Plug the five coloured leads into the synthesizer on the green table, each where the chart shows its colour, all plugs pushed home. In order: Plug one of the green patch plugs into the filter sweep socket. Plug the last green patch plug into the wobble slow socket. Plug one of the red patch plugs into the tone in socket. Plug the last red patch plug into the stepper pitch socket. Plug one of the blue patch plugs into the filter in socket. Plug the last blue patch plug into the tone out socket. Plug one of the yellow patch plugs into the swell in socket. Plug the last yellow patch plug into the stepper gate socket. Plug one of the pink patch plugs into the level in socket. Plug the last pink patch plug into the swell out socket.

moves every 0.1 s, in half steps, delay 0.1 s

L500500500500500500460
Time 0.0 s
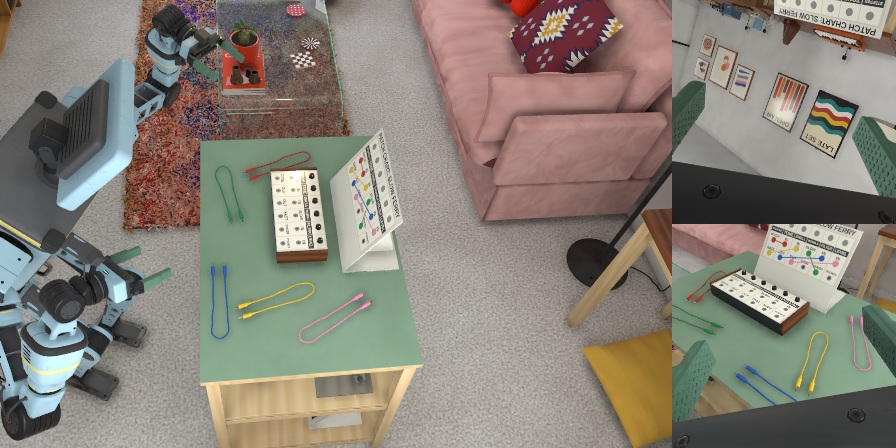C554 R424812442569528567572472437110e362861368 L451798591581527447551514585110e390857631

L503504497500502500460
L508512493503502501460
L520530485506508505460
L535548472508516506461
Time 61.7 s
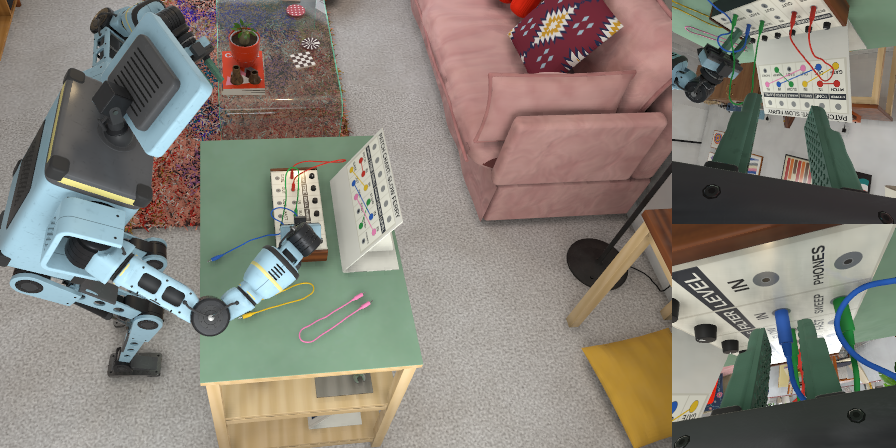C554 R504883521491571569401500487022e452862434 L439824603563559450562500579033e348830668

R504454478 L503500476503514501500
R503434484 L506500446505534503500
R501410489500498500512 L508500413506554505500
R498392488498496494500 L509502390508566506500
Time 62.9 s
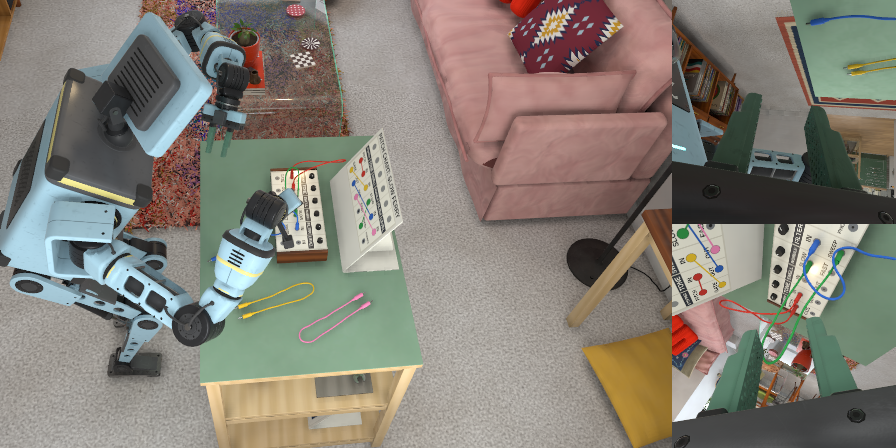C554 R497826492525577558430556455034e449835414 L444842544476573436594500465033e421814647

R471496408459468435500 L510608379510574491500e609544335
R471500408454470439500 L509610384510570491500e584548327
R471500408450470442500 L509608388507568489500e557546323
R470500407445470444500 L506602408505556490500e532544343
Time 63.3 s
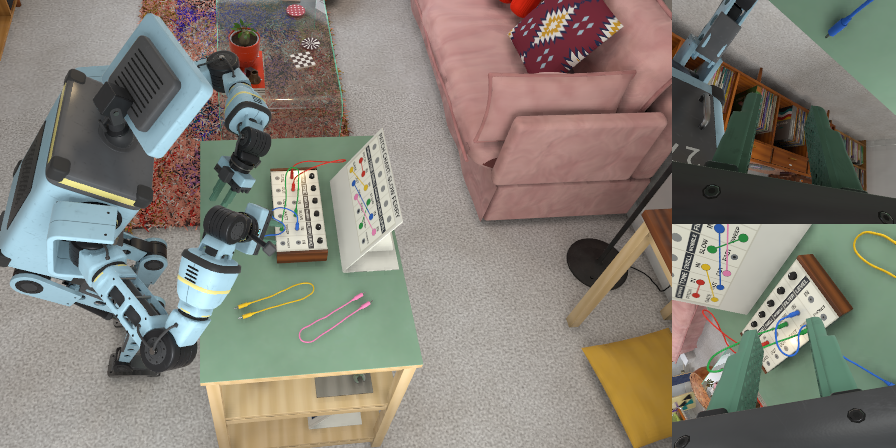C554 R490825471551575544475561425034e434834397 L445865518451578462561500421033e445824612

R470502405441472447500 L504596434504540492500e512544385
R470500411439476452500 L506576465501522496500
R472500419441480458500 L505556488
R479498441455486470500 L504534501
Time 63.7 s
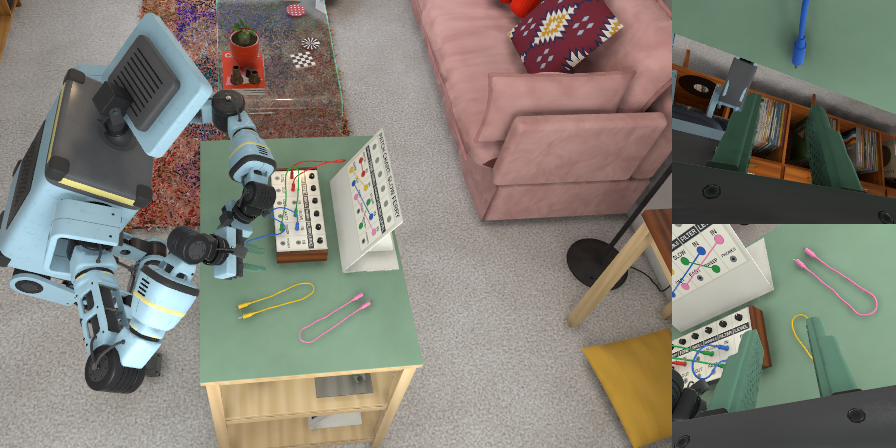C554 R483825449574563523514519403034e399825380 L446887502444581482532500405033e449835585

R489498466474492485500 L501518502
R497500484488496495500 L503508501
hold
R500500500500500500500
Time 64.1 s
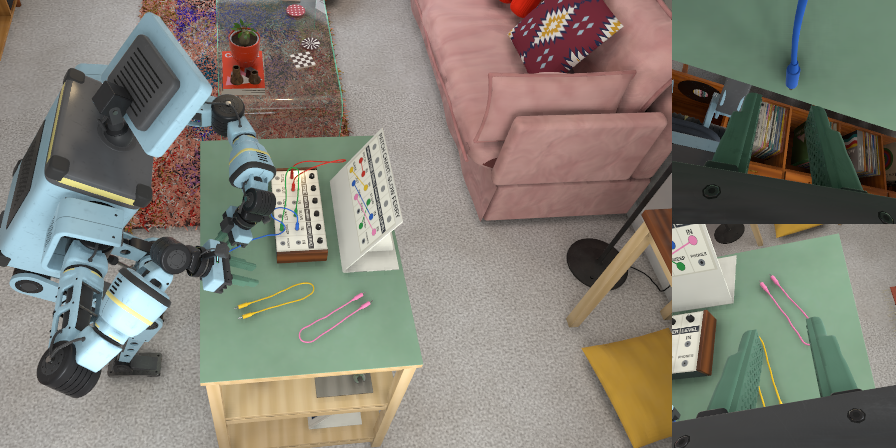C554 R481824442579559517521499402034e390821378 L446890503445581481532500405033e449836585

R500500500
hold
L500500500500500500489
L497506499500496500500
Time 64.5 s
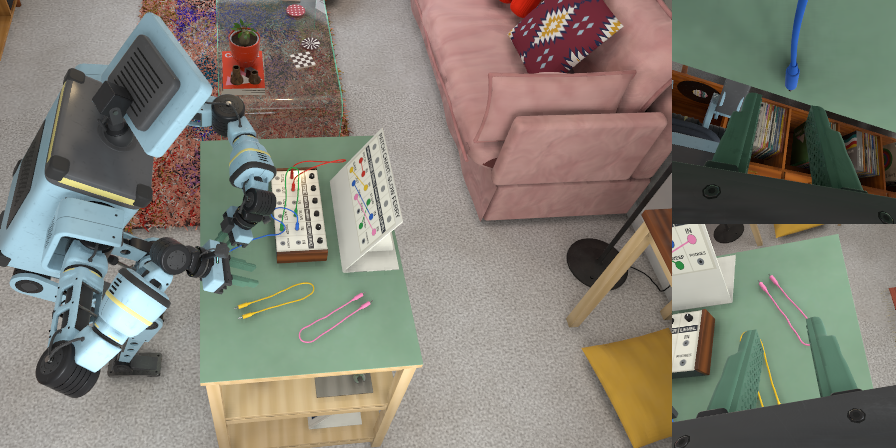C554 R481824442579559517521499402034e390821378 L446890503445582481532500405033e449836585

L495512497502490499500
L492522494502484499500
L491532492499478498500
L494534494499482498500
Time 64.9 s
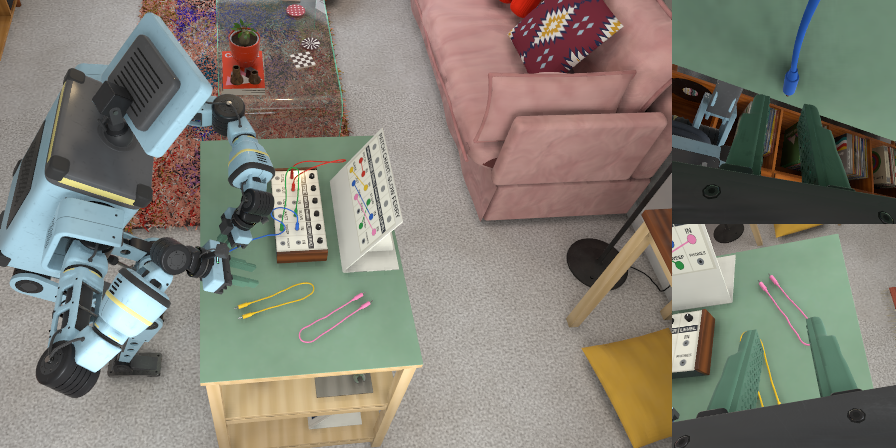C554 R481824442579559517521500402034e390821378 L445894502448582477541500409022e448838588

L497532497500490500500
L499524498
L500516500
L500508500
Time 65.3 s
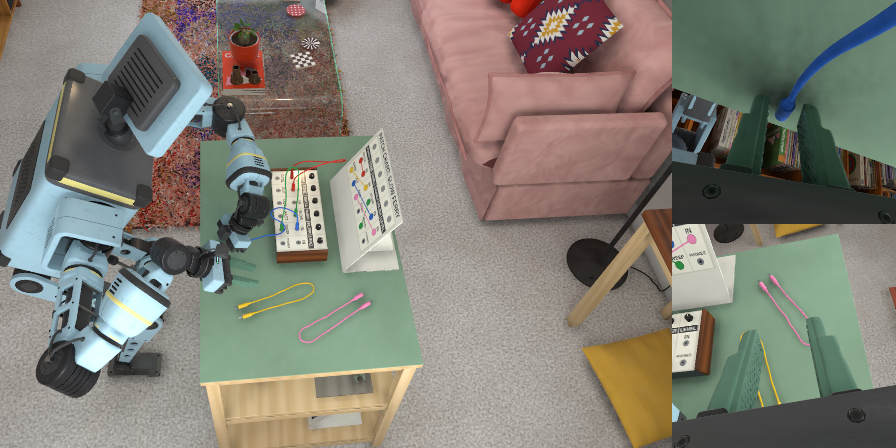C554 R481825442579559517521500402034e390821378 L444900501449582473547500412022e448841588

L500506500500500500477
hold
hold
hold
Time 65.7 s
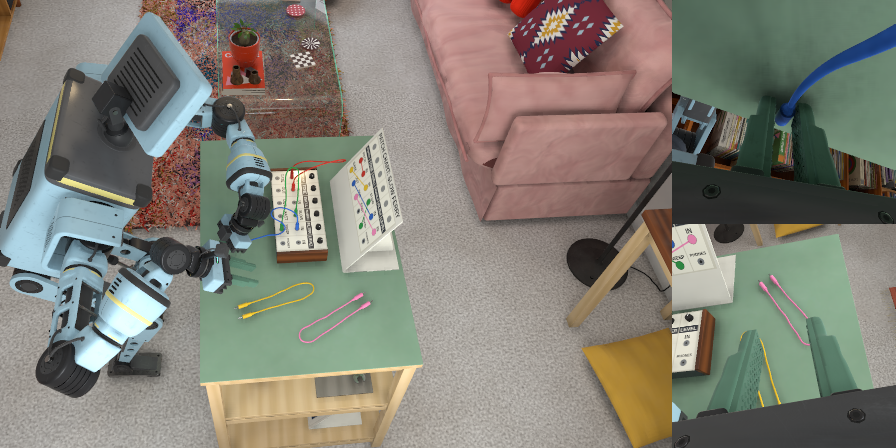C554 R481824442579559517521500402034e390821378 L444900501449582473547500412010e448841588

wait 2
L499496498
L499484496
L499454498
L501426504499502498500e505452509
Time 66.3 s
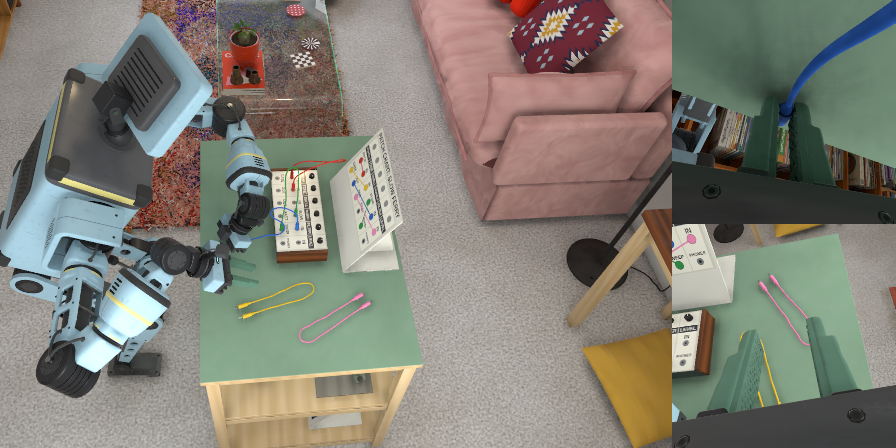C554 R481825442579559517521500402034e390821378 L444899501450582473547500412009e448841589

L512398519491506486500e504432532
L527376538485514473500e497422558
L542366566477524455500e485418591
L555366588472532439500e470420612
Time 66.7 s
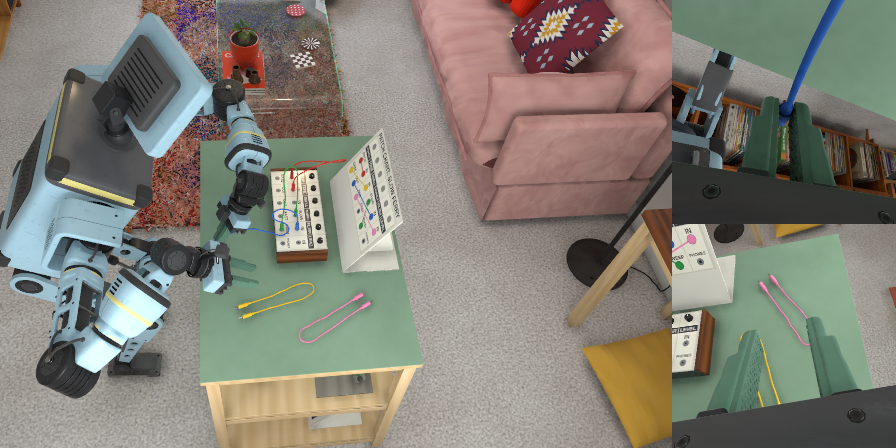C554 R481825442579559517521500402034e390821378 L447878505457585470542490410009e449827596

L562370596476536432500
L562382598482538430500
L564408595488538428500
L564436597494538427500
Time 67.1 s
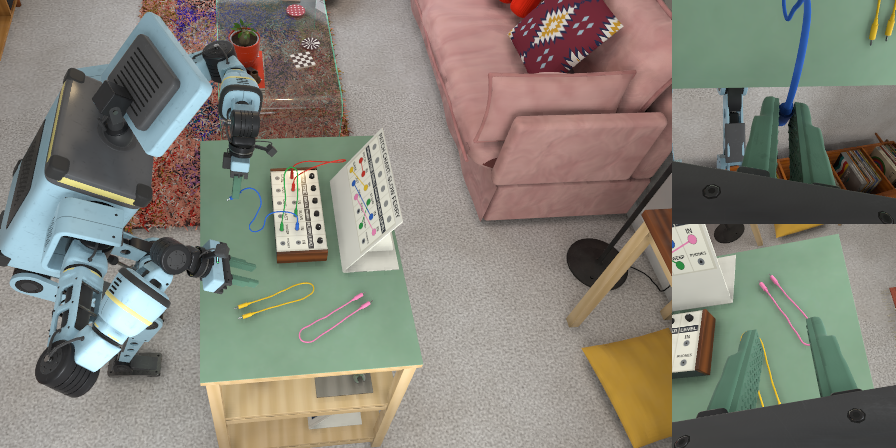C554 R481824442579559517521500402034e390820378 L461850525493591460504460408009e440812620

L564466597501536424500e439502593
L564490597507534424500e437518587
L561512594514530426500e437536581
L557530587516526432500e437542572
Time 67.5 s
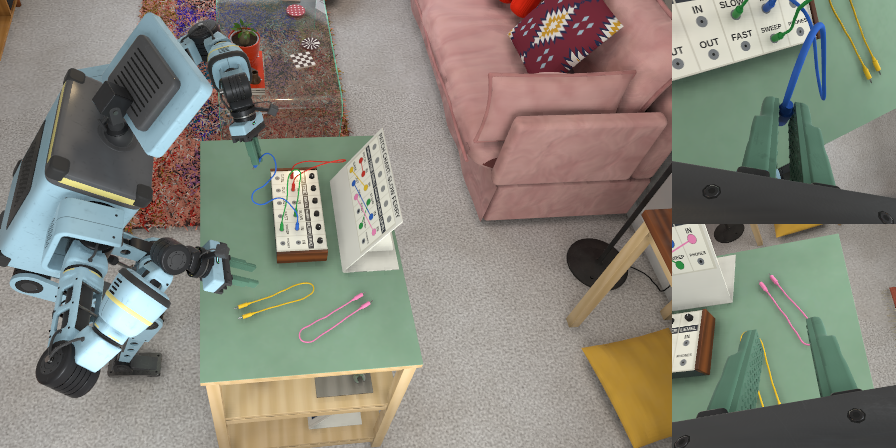C554 R481825442579559517521500402034e390821378 L475841546532584456458471414009e428813640

L541558563514518452500
L524584536510510472500
L511600515504504486500
L504604505501502496500
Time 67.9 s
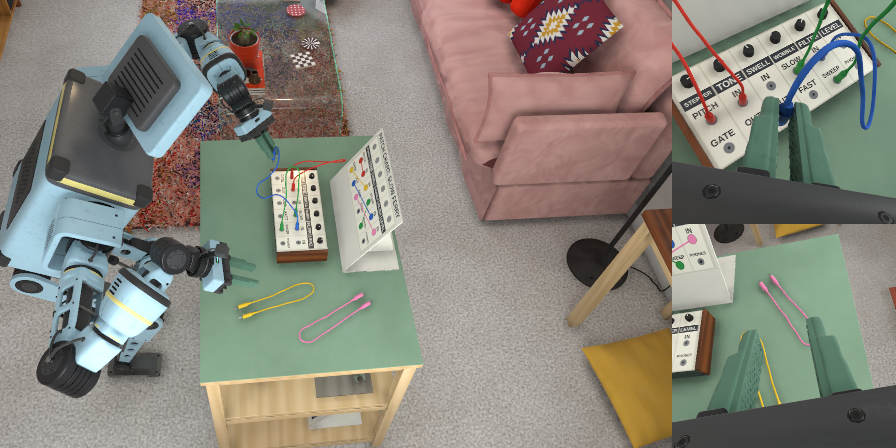C554 R481824442579559517521500402034e391821378 L484853560555571457439498420009e417823652

L500596500
L500584500e497536499
L500556500
L500528500
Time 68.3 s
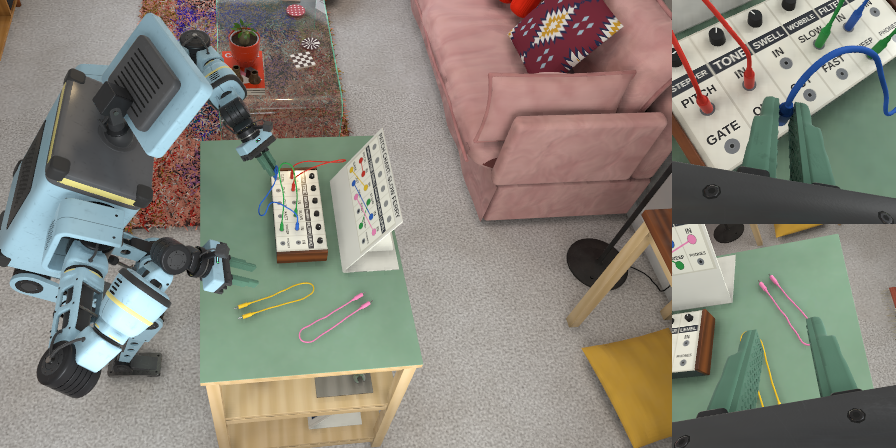C554 R481824442579559517521500402034e390821378 L485874561556570456439500421009e416834653

L498512501
hold
hold
hold
L506502498
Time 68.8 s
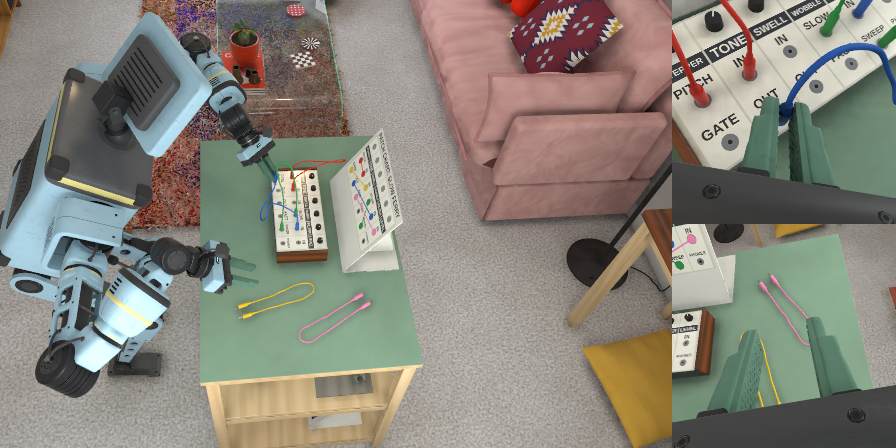C554 R481825442579559517521500402034e390820378 L484877561556570456439500421009e416836653

L509504495
L512508492
L514510491
L510512493
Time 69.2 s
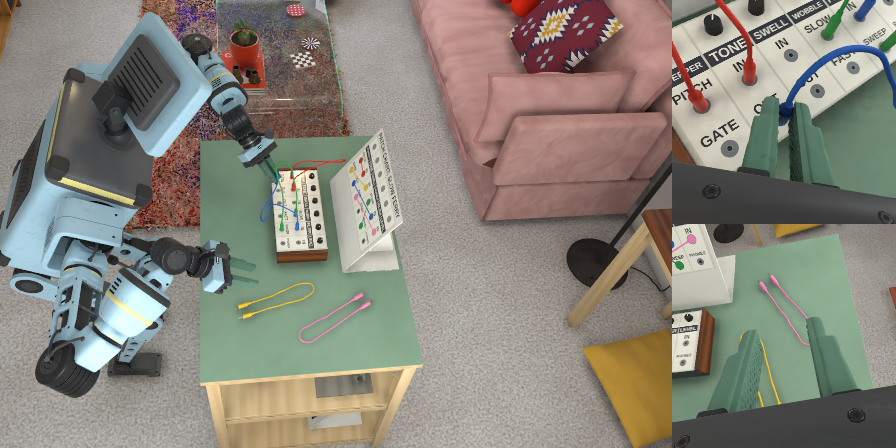C554 R481824442579559517521500402034e390820378 L486879560556570456439500421009e418837651

L505512496
L502512499
L500512500
L500514500
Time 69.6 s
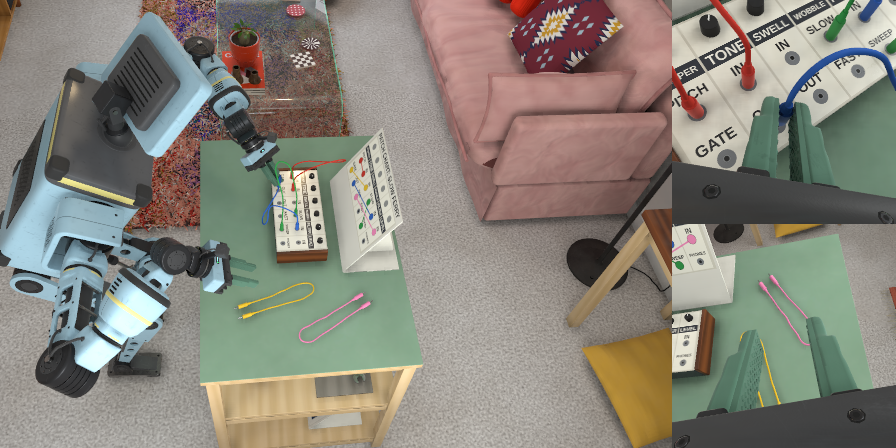C554 R481824442579559517521500402034e390820378 L488881559556570456439500421009e418838650

L500514500
L500510500
L500508500
L500508500
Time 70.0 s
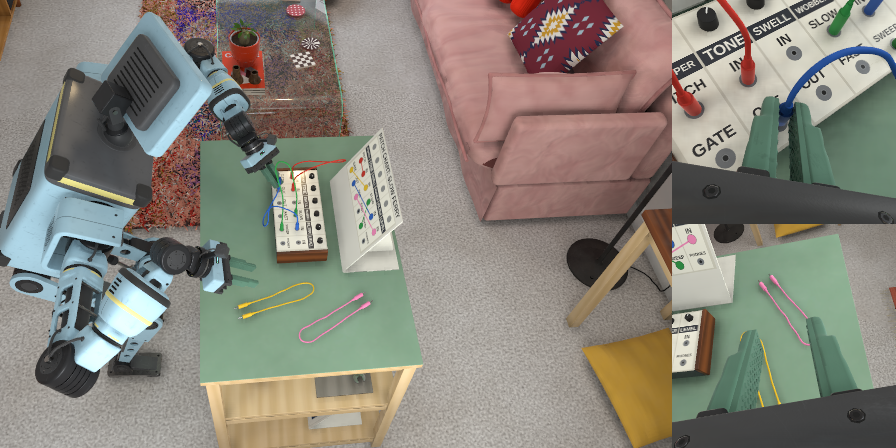C554 R481824442579559517521500402034e390820378 L488883559556570456439500421009e418839650

hold
hold
L500512500
L500518500
L500520500
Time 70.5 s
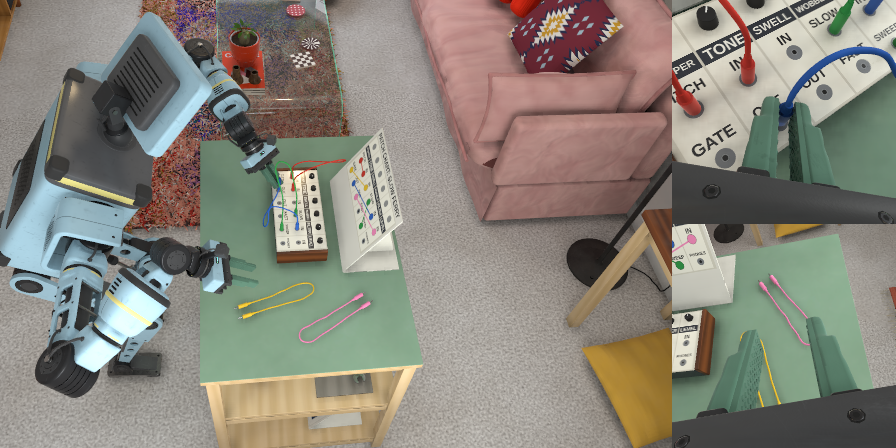C554 R481824442579559517521500402034e390820378 L488884559556570456439500421009e418840650

L500524500
L500528500
L500528500
hold
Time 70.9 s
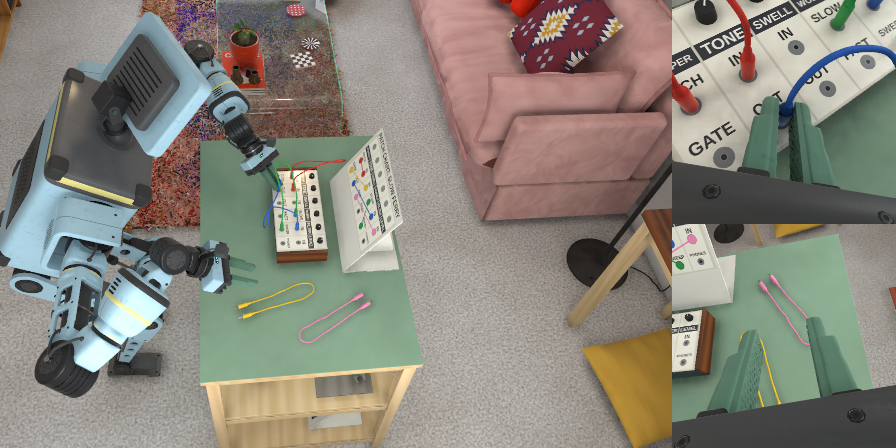C554 R481824442579559517521500402034e390820378 L488886559557569456439500421009e418841650

L500524500
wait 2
L500514500
L500506500
L500504500
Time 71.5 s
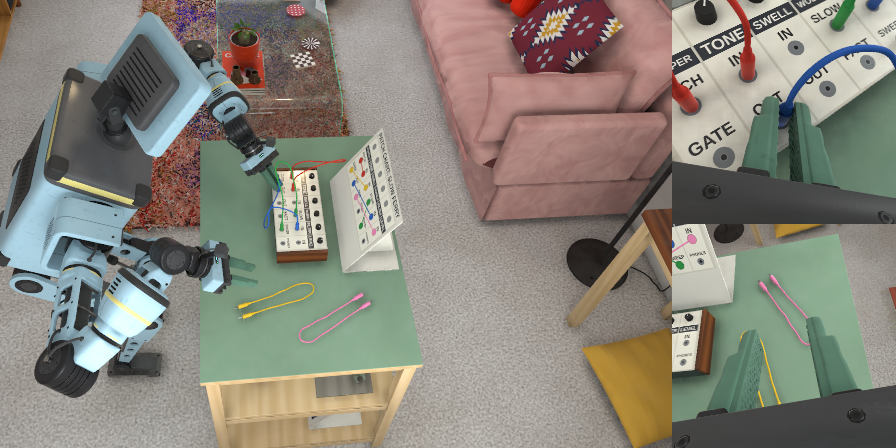C554 R481824442579559517521500402034e390820378 L488886559557569455439500421009e417841650

L500504500501500504512
L500502500
hold
hold
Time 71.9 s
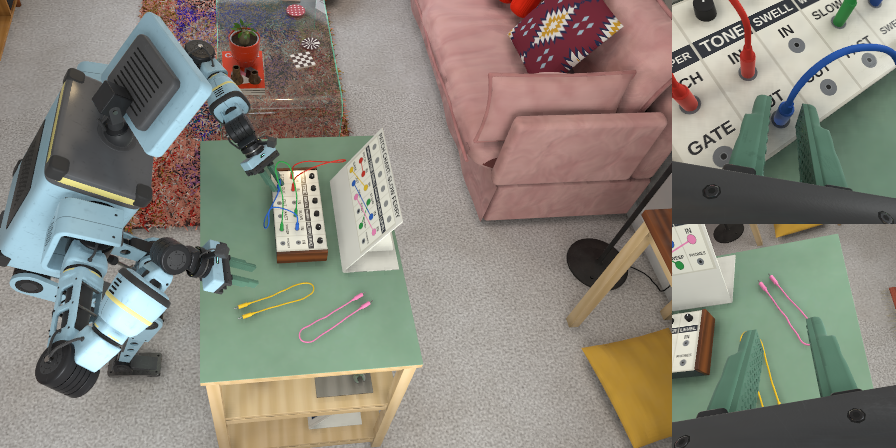C554 R481824442579559517521500402034e390820378 L488886559556570456439499421021e418841650

L500500500
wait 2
L495492504
L490484507
L483476514
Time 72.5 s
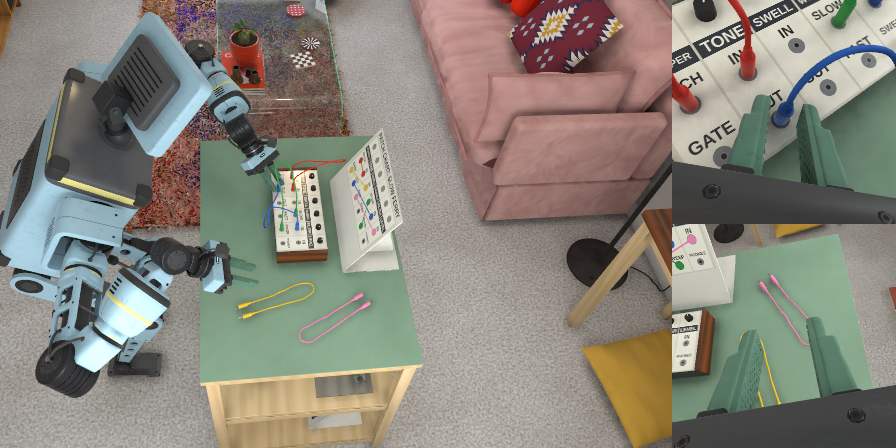C554 R481824442579559517521500402034e390820378 L487885559556570456439499421021e418840650

L478468517
L478462517
L481454514500498500500
L485434513497492503500e486460515
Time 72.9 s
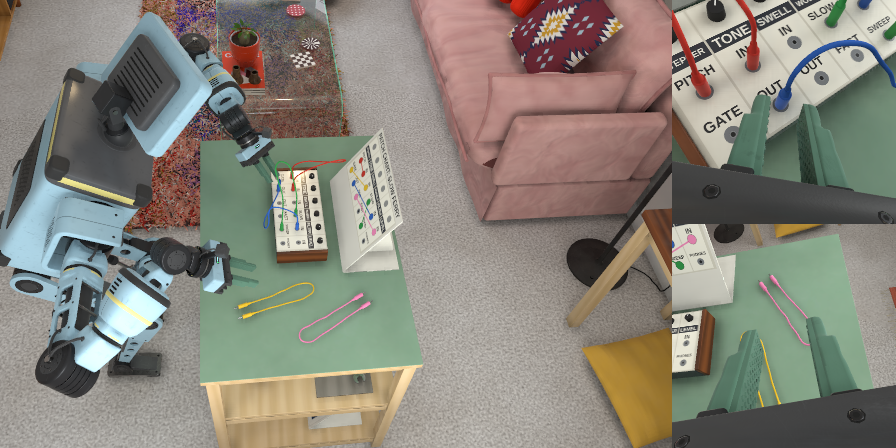C554 R481824442579559517521500402034e390820378 L483877563556570456439499421021e413835655

L489410518490484507512
L489390524481472512500
L487376533472460517500
L484370541462448520500
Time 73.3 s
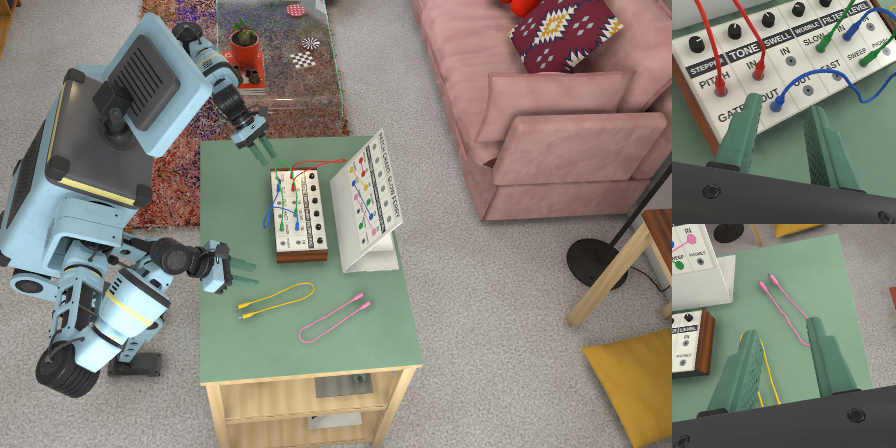C554 R481825442579559517521500402034e390821378 L480860567558570458450490414033e410828657

Re500500500 L482374548457440524500e469452514
L480390550453436525500e464454513
L483410552453434523500e467472515
L483442552450434522500e465490515
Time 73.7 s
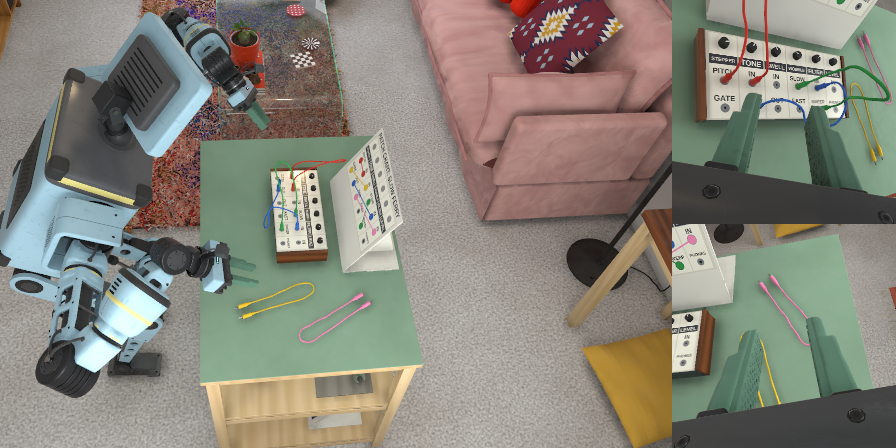C554 R481825442579559517521500402034e390821378 L476831578564568464500453412033e401817661

L481470552450436520500e457496518
L481490552449436518500
L481498552449436518500
L481502552447436517500
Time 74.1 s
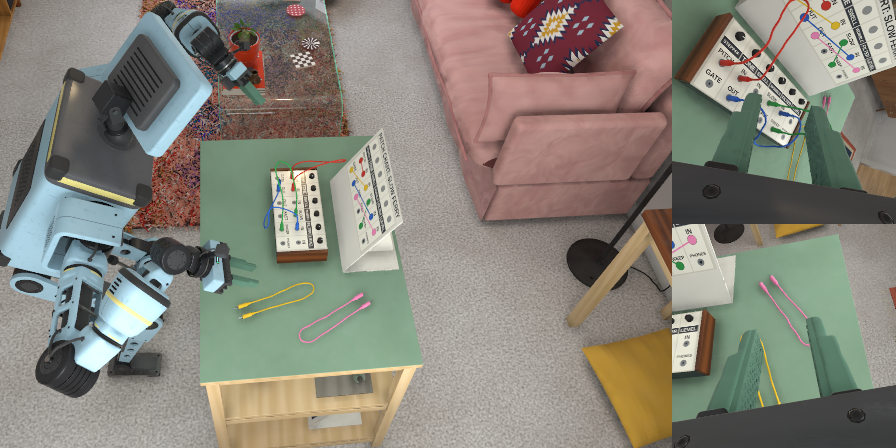C554 R481824442579559517521500402034e390820378 L472824588569566471541431441033e394817664

L481502552446436515500
L481500552445438513500
L481500552445438511500
L483500552444438509500
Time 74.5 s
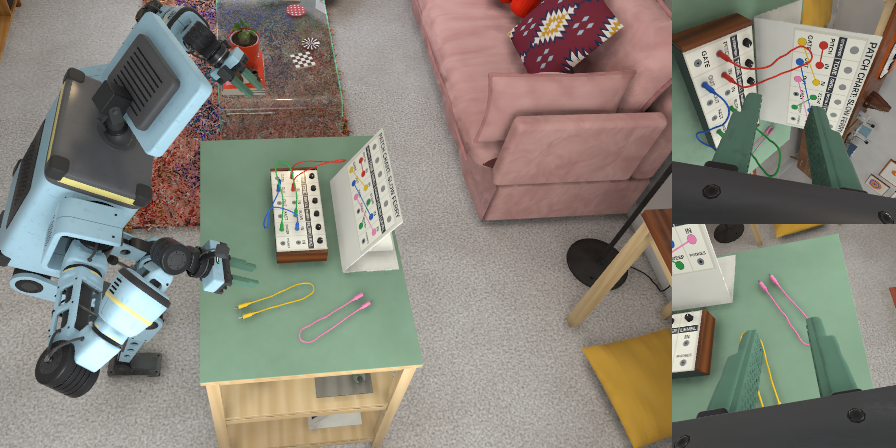C554 R481824442579559517521500402034e390820378 L468825601574564480566425506033e380820668

L481502552444438509500
L481500552444438507500
L481500552443440505500
L481500552442440504500
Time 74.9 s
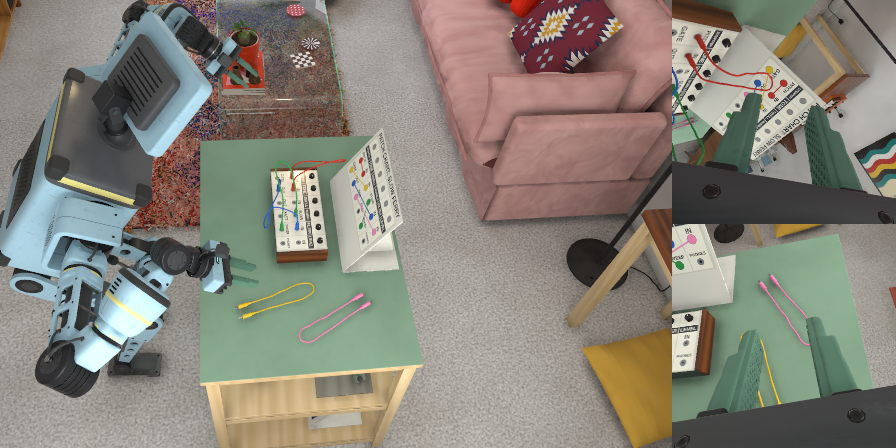C554 R481824442579559517521500402034e390820378 L464825611577562488557441557033e372822669

L481500552442440502500
L482500550445442499500
L483500547449448497500
L487500538460458498500
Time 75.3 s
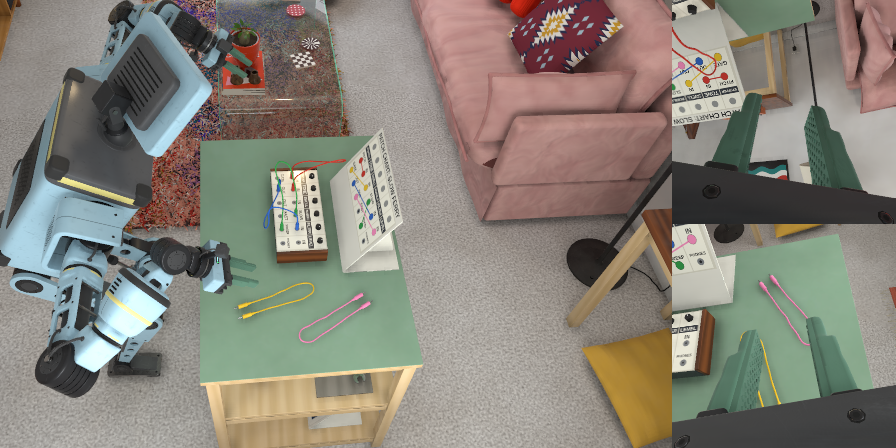C554 R481824442579559517521500402034e390820378 L460825623580560497522476594033e361824669

L491500526470470499500
L496500514483482499500
L498500507491492499500
L499500503
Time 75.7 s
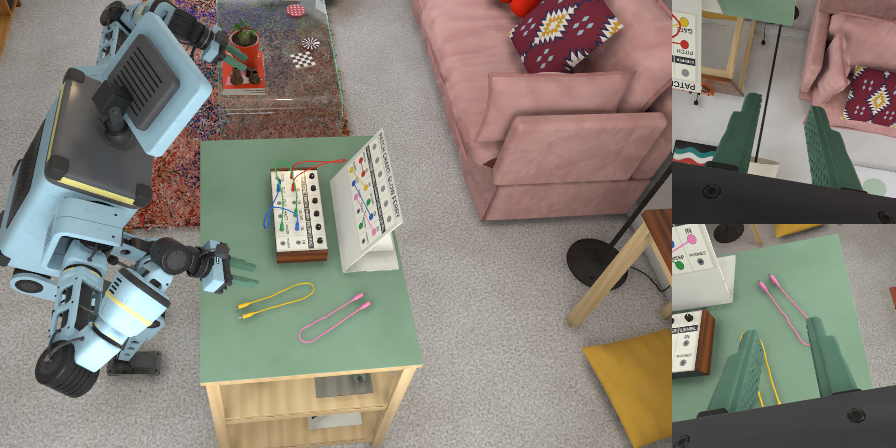C554 R481824442579559517521500402034e390820378 L458825629581559502498499600033e356824669

hold
hold
hold
B499496500
B499491500
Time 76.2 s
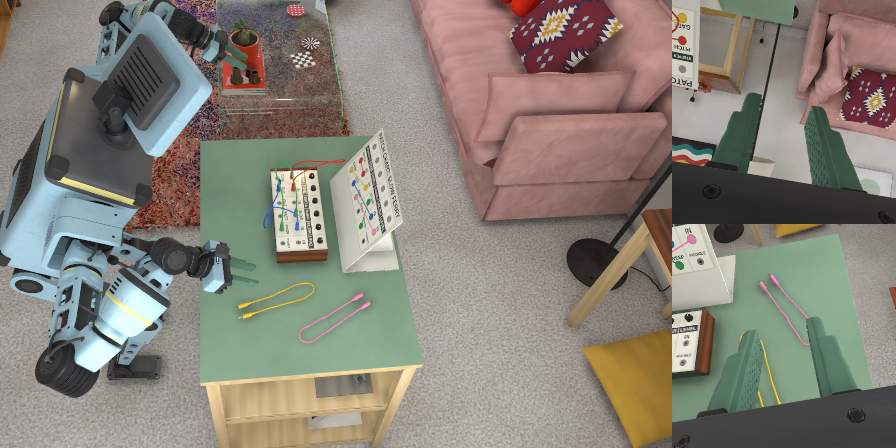C554 R481824442579559517521500402034e390820378 L458825629581559502497501600033e355824669

B499484500
B498478500
B497473501
B497469501
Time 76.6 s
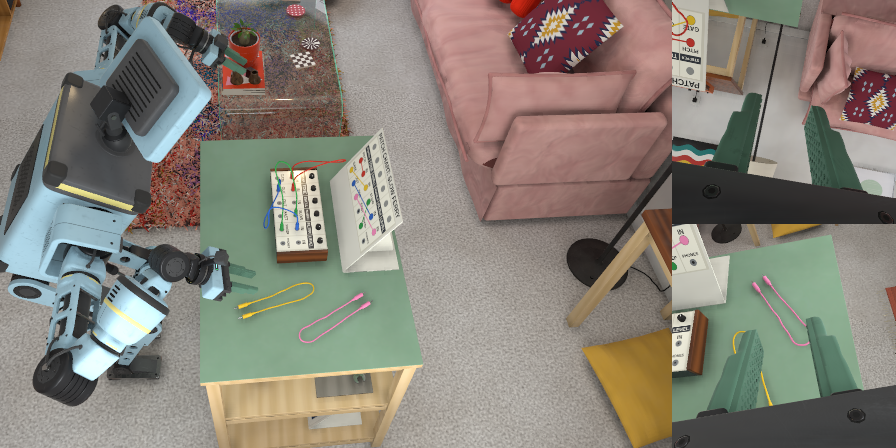C554 R481824436579559516521499402034e390820372 L458825623581559502498501600033e356824663

B497467501
B497466501
B497466501
B497468500
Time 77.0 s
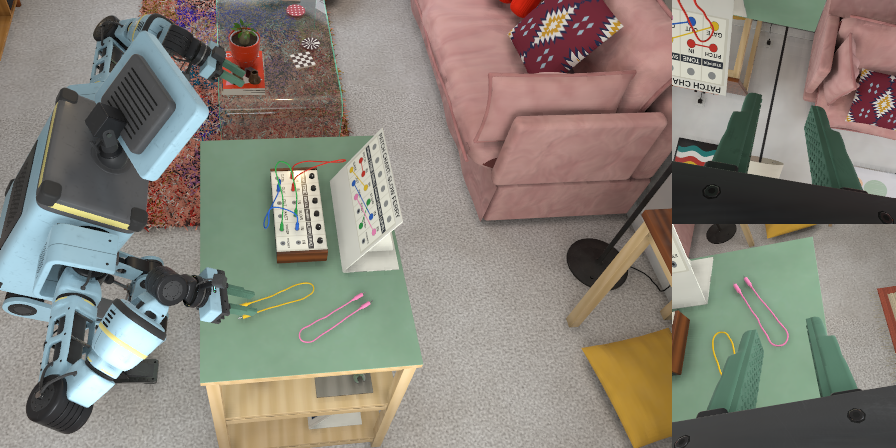C554 R482825420579559517521500402034e391820354 L458825607581559502497500600033e355824645

B497471500
B498475500
B498479501
B499485501
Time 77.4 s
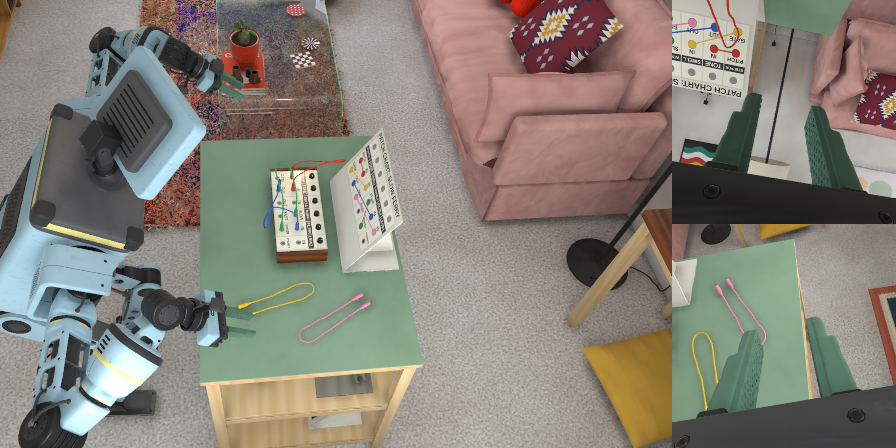C554 R482825408579559517521500402034e392820345 L458824596581559502497500600033e356824635

B499492500
B500497500
B501495500
B501488500
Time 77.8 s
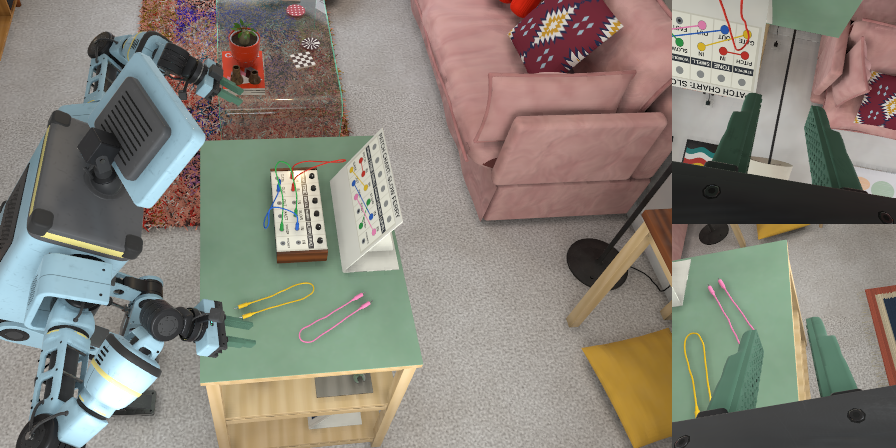C554 R482824404579559517521500402034e392820340 L458825592581559502497501600033e356824630

B502480500
B502474500
B503470500
B503468500
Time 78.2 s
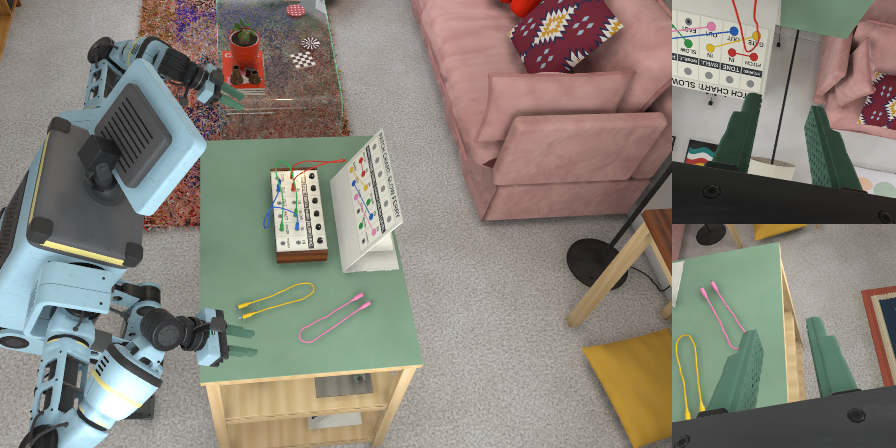C554 R484824397579559517521500402034e394820333 L460825584581559502497501600033e357824623

B503467500
B503467500
B503469500
B503472501
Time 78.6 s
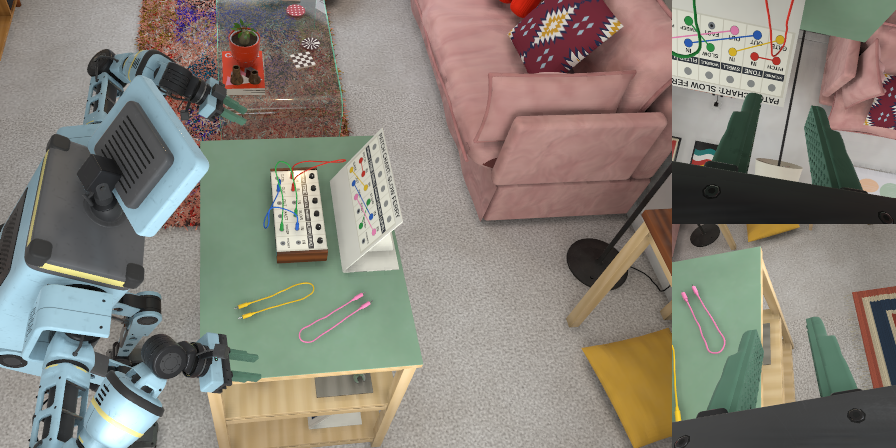C554 R487824383579559517521500402034e397820319 L463825570581559502497500600033e361824609

B503477501
B502483500
B501490500
hold
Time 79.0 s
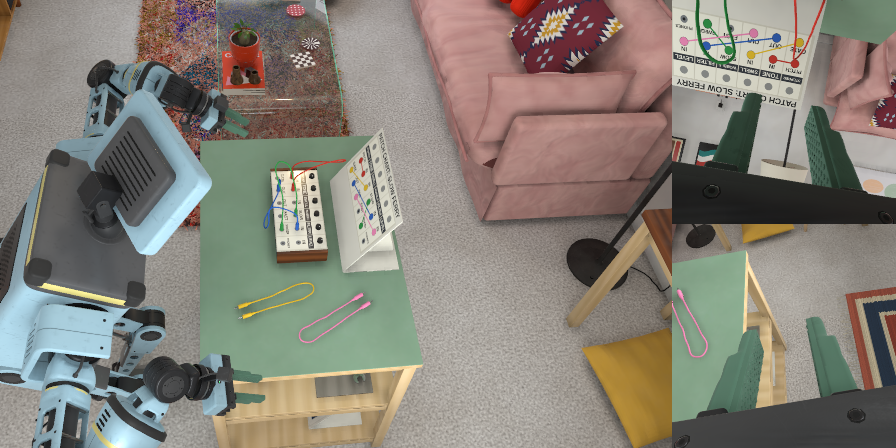C554 R490825372579559517521500402034e400820308 L466825559581559502497500600033e363824598

hold
hold
hold
hold
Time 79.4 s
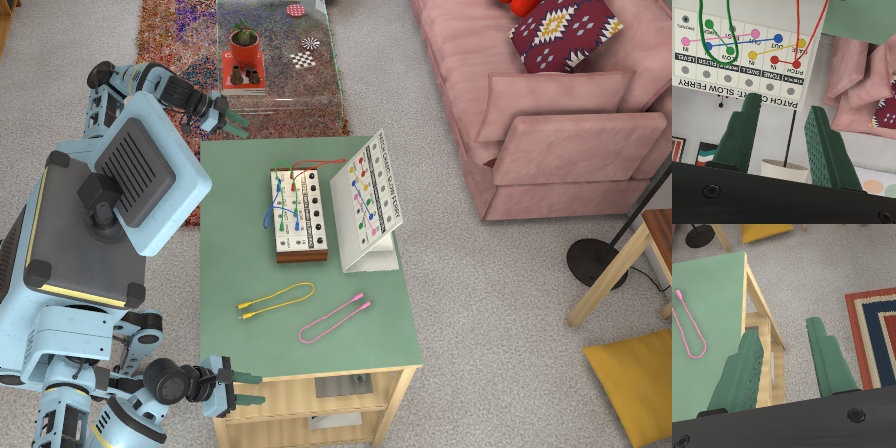C554 R490824372579559517522500402034e400820308 L466825560581559502497501600033e363824598

L501500496503502501500
L501500489506506505500
L503500470514516512500
L505500450524528522500
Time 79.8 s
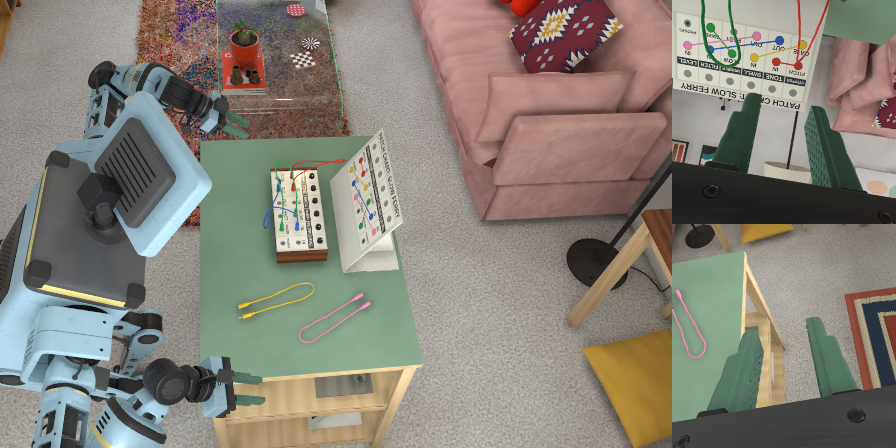C554 R490824372579559517522500402034e400820308 L466825558580560502499498600033e364824599

L509500430531540532500
L509500415535552537500
L510500407535560539500e636466474
L509500403533566538500
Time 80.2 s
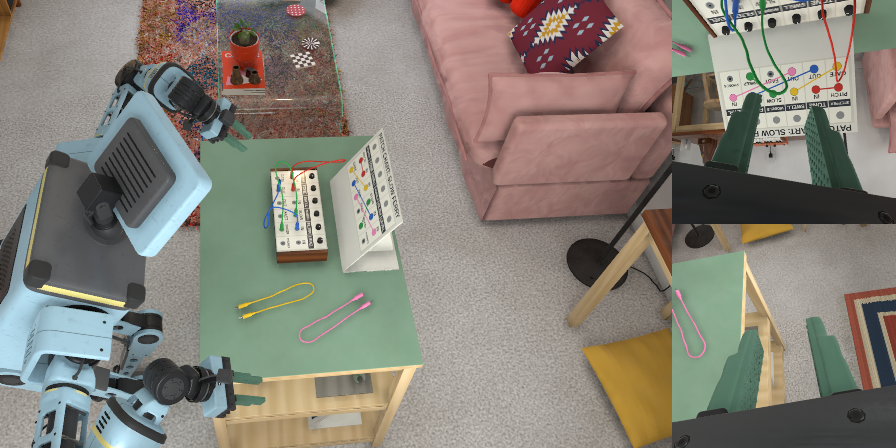C554 R490824372579559517521500402034e400820308 L467825544565576495530480593033e387821598

L509500403528568535500
L510502405524570535500
L510504405519574534500e605476435
L509510403512576532500e584468436
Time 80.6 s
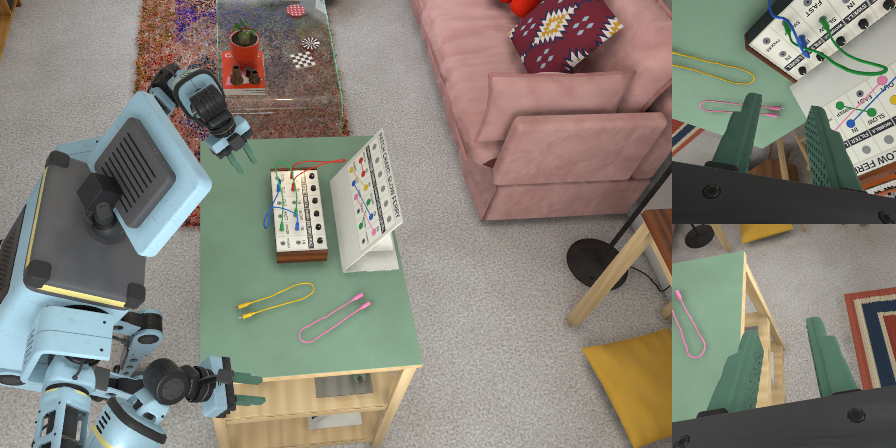C554 R490824372579559517521500402034e400820308 L469825523537592488577477559033e414813587

L509528403505576530500e574482437
L510550405501576529500e576510434
L510578407494578529500
L510600405488578527500
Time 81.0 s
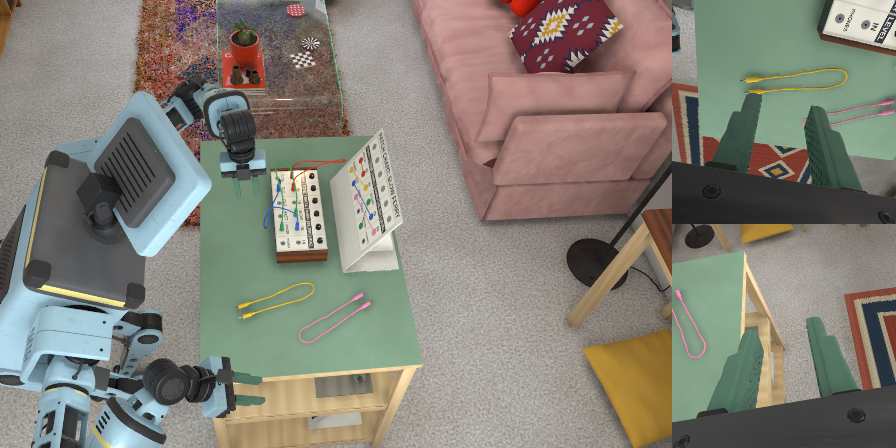C554 R490824372579559517521500402034e400820308 L470831502504598481600497505033e433810572

L510614405483576524500
L510622405478574524500
L510626405472572524500
L510624407465570524500
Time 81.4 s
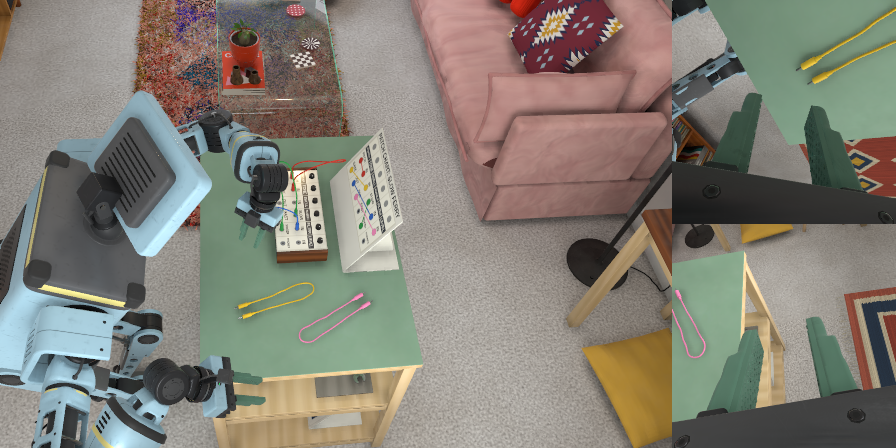C554 R490824372579559517521500402034e400820308 L472855481472593477585513448033e447827555

L508618413465564522500
L507608424466554519500
L505588444473538513500
L504566465481524506500
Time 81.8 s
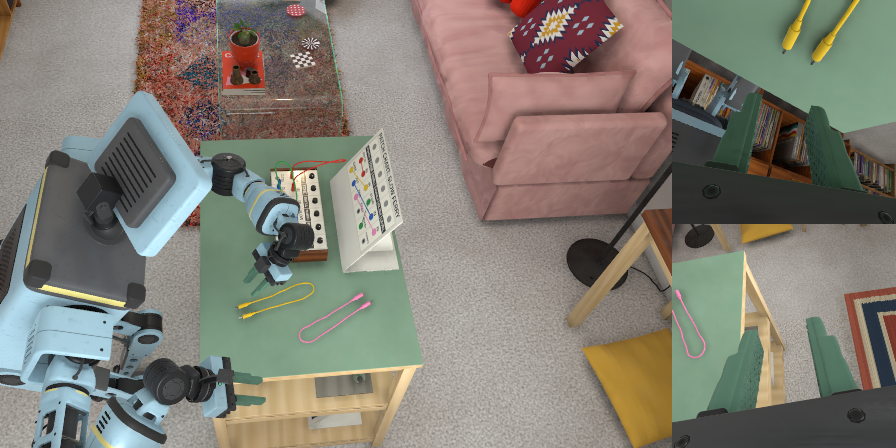C554 R490825372579559517521500402034e400820308 L474880462444579475548507413033e453846533

L503538484490512503500
L503516495
L503504501499500498500
hold
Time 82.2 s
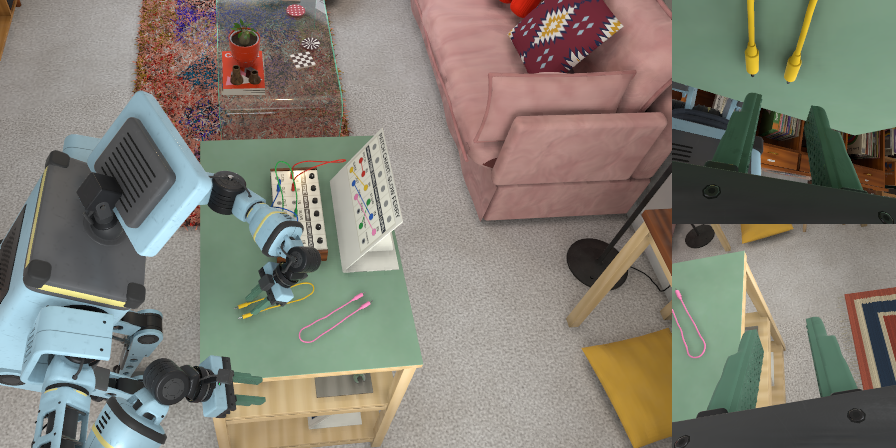C554 R490824372579559517521500402034e400820308 L474890457437574475538500407033e453851525

hold
hold
hold
L497508497500498500489
L494518494500496500500
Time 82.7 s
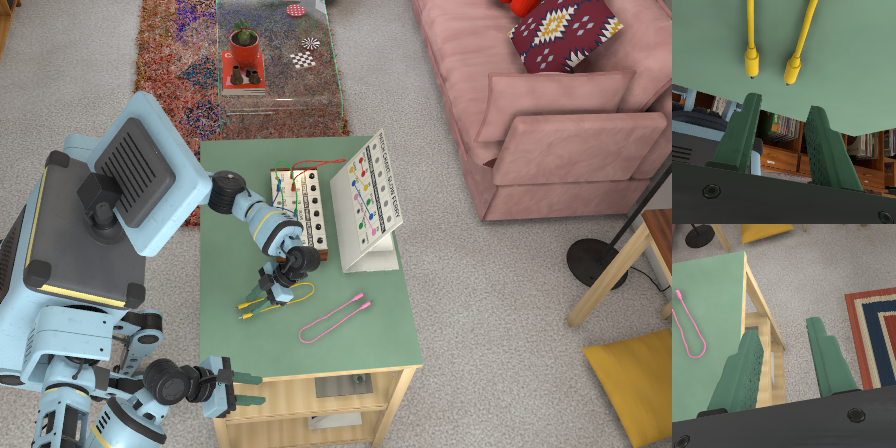C554 R490824372579559517522500402034e399820308 L474890457438574475538500407033e453851525

L489530493500494500500
L489536493500494500500
L492536494
L495530497
